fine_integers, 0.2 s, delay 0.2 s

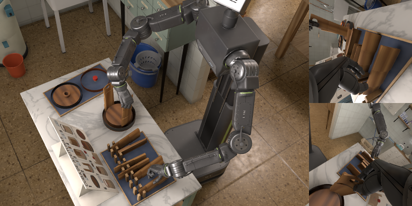R 526 -16 237, 4 -12 -99, -24 96 -12, 0, tips 12 25 105, 18 35 103, 4 35 102, -8 34 50, -17 33 45. L 526 351 101, 49 23 -84, -17 97 16, 21, tips 13 -22 105, 20 -56 105, 5 -56 105, -8 -34 55, -18 -32 50. Base. Camera 836 906 1637, -26 -52 -82, -92 38 6
52590,-1597,23715,-3777,30913,-1901,0,1155,2457,10545,1790,3525,10265,438,3550,10183,-781,3404,5028,-1712,3317,4511,52631,35124,10080,-1664,25889,2735,2111,1253,-2203,10475,1996,-5582,10546,520,-5565,10489,-795,-3403,5497,-1789,-3224,4960,0,0,0

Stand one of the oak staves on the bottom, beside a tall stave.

52621,-1532,23532,-3712,31282,-1899,0,1323,4973,9639,1368,2132,9366,356,2342,9266,-793,3419,5016,-1674,3318,4497,52675,35011,9637,-1773,25885,3347,2177,1250,-2213,10475,1979,-5540,10509,532,-5637,10447,-796,-3404,5509,-1737,-3211,4904,-4,1,2
